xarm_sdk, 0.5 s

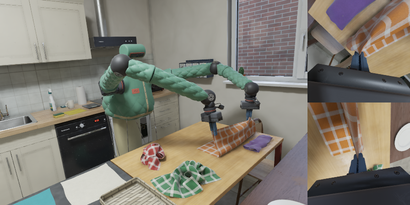R 888 -12 259, 20 0 -98, 98 0 20, 2. L 891 378 244, -7 0 -100, -76 -65 5, 3. Base. Camera 1498 -898 707, -77 60 -23, 63 78 -8
right.set_servo_cartesian([887.8, -11.7, 259.4, 168.4, -0.1, 89.9])
right.set_gripper_position(15)
left.set_servo_cartesian([891.1, 377.8, 243.8, 177.0, 2.7, -49.7])
left.set_gripper_position(24)
base.move(0.0, 0.0, 0.0)

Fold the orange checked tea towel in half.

right.set_servo_cartesian([845.2, -10.9, 237.4, 160.0, -0.2, 89.9])
right.set_gripper_position(8)
left.set_servo_cartesian([856.9, 378.9, 224.9, 179.2, 1.1, -47.1])
left.set_gripper_position(25)
base.move(0.2, -0.2, 0.0)
